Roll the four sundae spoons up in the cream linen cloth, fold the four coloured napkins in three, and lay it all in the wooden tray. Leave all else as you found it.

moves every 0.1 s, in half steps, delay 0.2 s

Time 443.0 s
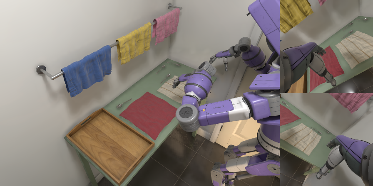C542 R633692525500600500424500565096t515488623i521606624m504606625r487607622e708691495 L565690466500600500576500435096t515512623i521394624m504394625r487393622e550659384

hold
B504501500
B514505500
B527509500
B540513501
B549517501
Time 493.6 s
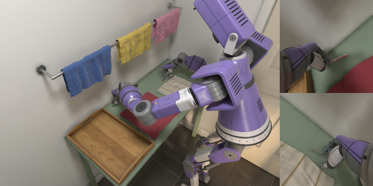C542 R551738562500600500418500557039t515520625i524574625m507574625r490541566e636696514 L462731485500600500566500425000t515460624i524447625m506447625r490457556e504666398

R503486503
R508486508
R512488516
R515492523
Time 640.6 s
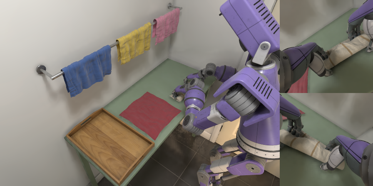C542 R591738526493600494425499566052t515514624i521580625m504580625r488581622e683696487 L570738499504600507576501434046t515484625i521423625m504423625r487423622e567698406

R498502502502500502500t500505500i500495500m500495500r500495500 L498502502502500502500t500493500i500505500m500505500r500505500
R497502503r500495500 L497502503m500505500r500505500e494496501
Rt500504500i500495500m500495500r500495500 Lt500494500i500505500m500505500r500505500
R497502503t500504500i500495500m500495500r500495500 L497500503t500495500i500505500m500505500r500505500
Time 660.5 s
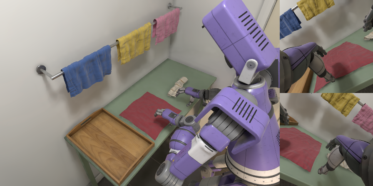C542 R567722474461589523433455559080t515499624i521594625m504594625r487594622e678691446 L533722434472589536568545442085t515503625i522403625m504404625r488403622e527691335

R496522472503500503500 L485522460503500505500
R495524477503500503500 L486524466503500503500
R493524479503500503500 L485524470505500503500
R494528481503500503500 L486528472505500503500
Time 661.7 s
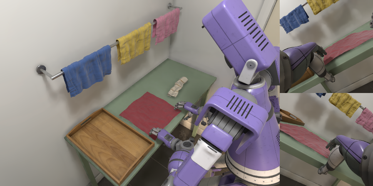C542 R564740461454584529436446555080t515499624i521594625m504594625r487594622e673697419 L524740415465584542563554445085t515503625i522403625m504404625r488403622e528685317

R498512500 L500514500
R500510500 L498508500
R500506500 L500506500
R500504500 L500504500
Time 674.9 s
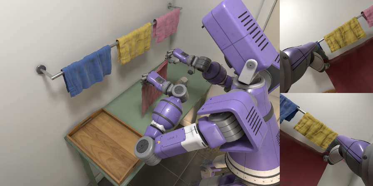C542 R541659500443567548451426545000t515543622i521555625m504558624r488552621e641691473 L508659450447566552553575460000t515459622i521448625m504447624r488452621e507674356

R536496543502504500500e549474516 L564496531500496500500e537516578
R530498536502504500500e541478509 L554498523e548526561
R526498527 L545498519500498498500e545522546
R518500519 L529500512e527510531
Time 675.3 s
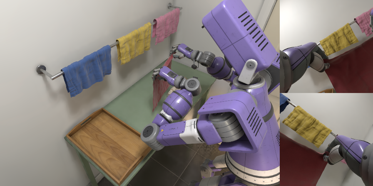C542 R550658510445567550452426546000t515543622i521555625m504558624r488552621e651686477 L523658457445566551555575462000t515459622i521448625m504447624r488452621e514678375

R511500512502502500500 L518500508
R506500507 L509502504
hold
hold
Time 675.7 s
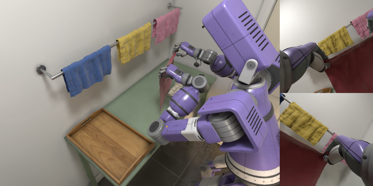C542 R554658515446567551452425546000t515543622i521555625m504558624r488552621e656683477 L530658460445567550556574462000t515459622i521448625m504447624r488452621e521681383

hold
hold
hold
hold
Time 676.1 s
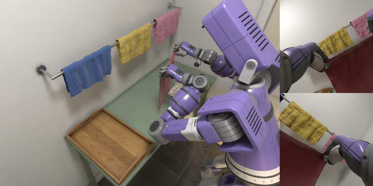C542 R554657515446566552452425546000t515543622i521555625m504558624r488552621e657683477 L531658460445567550556574462000t515459622i521448625m504447624r488452621e521681383

hold
hold
hold
hold
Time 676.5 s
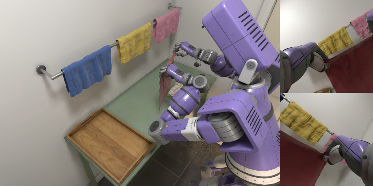C542 R554658515446566552452425546000t515543622i521555625m504558624r488552621e657683477 L531658460445567550556574462000t515459622i521448625m504447624r488452621e521681383

hold
hold
hold
B500500501
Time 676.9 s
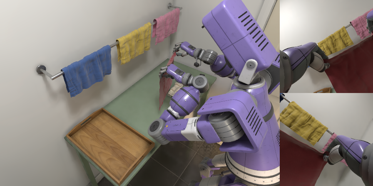C542 R554658515446566552452425546000t515543622i521555625m504558624r488552621e657683477 L531658460445567550556574462000t515459622i521448625m504447624r488452621e521681383

B500498506
B501495515
B502491526
B503488536
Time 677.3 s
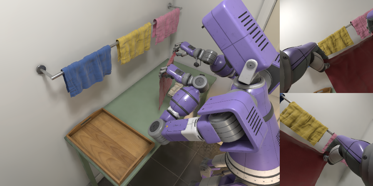C542 R554657515446566552452425546000t515543622i521555625m504558624r488552621e656683478 L530658459444567550556574463000t515459622i521448625m504447624r488452621e522681383

L500500502 B504485545
B504483552
B505481560
Ri500493498 B505479567
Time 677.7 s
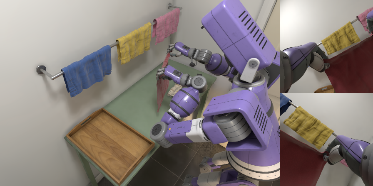C542 R543657513441566546448425541000t515543622i521555625m504558624r488552621e648683486 L525658455440567544559574469000t515459622i521448625m504447624r488452621e524681378

B506477572
B506476574
Rm500499500 B507475577
B507474579
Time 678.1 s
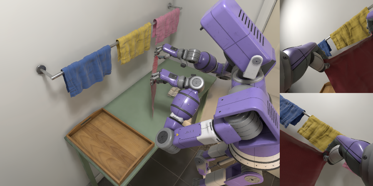C542 R522658505433566534441425530000t515543622i521554625m504558624r488552621e631683500 L516657445432567531564574481000t515459622i521448625m504447624r488452621e530681370

Rr500499500 B507474580
B507474581
B507475579
R500500498 B507476576
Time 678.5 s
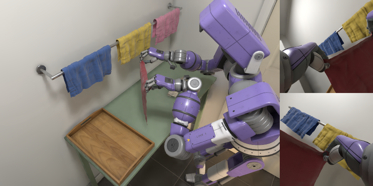C542 R500658491427567517435425515000t515543622i521554625m504557624r488552621e607683512 L508657432427567514567574497000t515459622i521448625m504447624r488452621e540681361

R500500500500500498500r500501500 B506478570
L500500498500498500500 B505479566
B504481558
Rr500499500 B504483552
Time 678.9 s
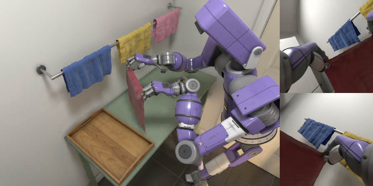C542 R482658473426567500433426500000t515543622i521554625m504557624r488551621e581683517 L503658417426567497566574512000t515459622i521448625m504447624r488452621e550681356

B504486544
B503489534
B502492525
Rr500501500 B501495515
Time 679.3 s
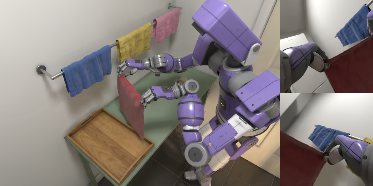C542 R472658459427567488434426489000t514543622i521553625m504557624r488551621e563683518 L502658406427567485563574523000t516459622i521448625m504447624r488452621e558681354

hold
hold
B500500500
Rr500499500
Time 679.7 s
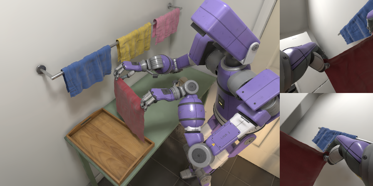C542 R469658453428567484434426486000t514543622i521553625m504557624r488552621e557683517 L502658403428567481562574526000t516459622i521448625m504447624r488452621e561681353

hold
hold
Rr500501500
hold
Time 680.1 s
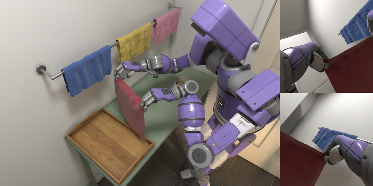C542 R469658453428567484434426486000t514543622i521553625m504557624r488551621e557683517 L502658403428567481562574526000t516459622i521448625m504447624r488452621e561681353

hold
Rr500499500
hold
hold
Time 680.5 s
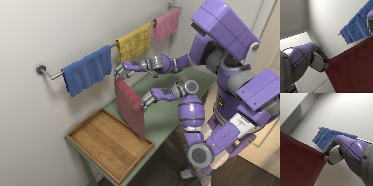C542 R469658453428567484434426486000t514543622i521553625m504557624r488552621e557683517 L502657403428567481562574526000t516459622i521448625m504447624r488452621e561681353

Rr500501500
hold
hold
Rr500499500
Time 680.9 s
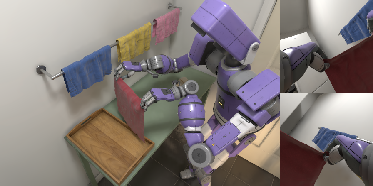C542 R469658453428567484434426486000t514543622i521553625m504557624r488551621e557683517 L502657403428567481562574526000t516459622i521448625m504447624r488452621e561681353

hold
hold
Rr500501500
hold
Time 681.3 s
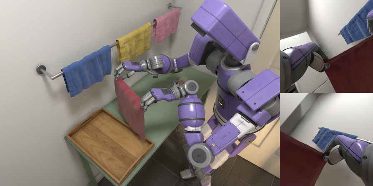C542 R469658453428567484434426486000t514543622i521553625m504557624r488551621e557683517 L502657403428567481562574526000t516459622i521448625m504447624r488452621e561681353

hold
Rr500499500
hold
hold
Rr500501500
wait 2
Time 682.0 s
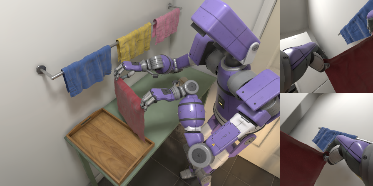C542 R469658453428567484434426486000t514543622i521553625m504557624r488552621e557683517 L502657403428567481562574526000t516459622i521448625m504447624r488452621e561681353

R498500498r500499500
R493500497500498500500 L500500502500498500500
R489500494500496500500 L500500502500496500500
R486500493500494500500r500501500 L501500504500494500500
R483500489500494500500 L501500504500494500500e498508521
R479500488500492500500 L501500504500492500500e502512526
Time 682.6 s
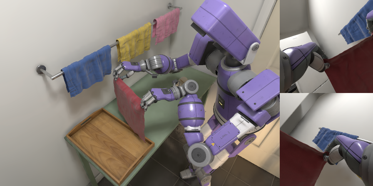C542 R468658452428567483435426485000t514543622i521553625m504557624r488551621e556683517 L502657403428567480561574527000t516459622i521448625m504447624r488452621e561681354

R479500488500490500500r500499500 L501500506500490500500e502512530
R479500488500490500500 L499500506500490500500e502510530
R481500490500490500500 L499502506500492498500e502512530
R483500489500490498500r500501500 L499502504500492500500e502512528
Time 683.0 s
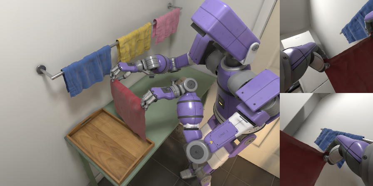C542 R464658450429567479436426481000t514543622i521553625m504557624r488552621e553681517 L503657404429567476560574531000t516459622i521448625m504447624r488452621e560683359

R485500489500492500500 L499500504500490500500e502510528
R486500491500492500500 L501500506502490500500e504508530
R486500493500490500500r500499500 L501500506500492500500e506508529
R489502494500490500500 L499500504500492500500
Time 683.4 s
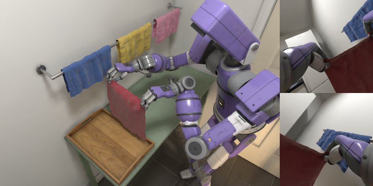C542 R460658447431568474437426476000t514543622i521553625m504557624r488552621e550679518 L502658405432567471558574535000t516459622i521448625m504447624r488452621e561686366

R490502494500490500500t502507498 L499502504500490500500
R493500495500490500500r500501500 L499502504500490500500e488490511
R495500497500490500500r500501500 L499502504500492500500e492494512
R495502497500492498500t502508497i499493497m500499500r500500499 L500500502500492498500e500502518
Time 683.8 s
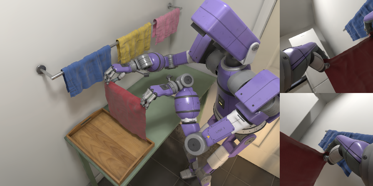C542 R458658445433568469438427471000t514543622i521553625m504557624r488551621e549675519 L502658406434567467555573539000t516458622i521448625m504447624r488452621e561687371

R498502498500494498500r500499499 L500502500502492498500e504506520
R498504500502494498500 L498506500503494497500
R498514500503496495500 L500514500503498495500
R500520500505500493500 L500520500505500495500
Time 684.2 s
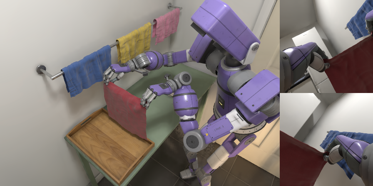C542 R457658445436568465440427468000t514544622i521554625m504557624r488551621e548672521 L502658406437568463554573543000t516458622i521448625m504447624r488452621e561687374

R500526500505500493500 L500526500505500495500t501492498
R500526500503500493500 L500526500503500495500
R500524502 L500522500503500495500
R500518500502500498500 L500516500i499508497m500501500
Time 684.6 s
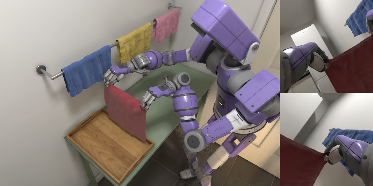C542 R457662445439572466437431465000t514544622i521554625m504557624r488551620e548671522 L503662406440572465556569546000t516458622i521447625m504447624r488452621e563688375

R500510500502500498500 L500512502502500498500r500501500e501500496
R500506500502500498500 Lt501492497i499509497e497498495
L500502500m500502499
hold
